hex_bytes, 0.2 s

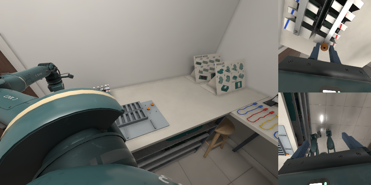R 370 225 29, 0 100 0, 59 0 -81, 110. L -499 401 487, 0 100 0, 60 0 -80, 31. Base. Head 54 36. Camera 538, 0 59 81, 100 0 0

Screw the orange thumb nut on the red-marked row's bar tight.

8008008008008008000007F98027FD8017FF2CAB77800800800800800
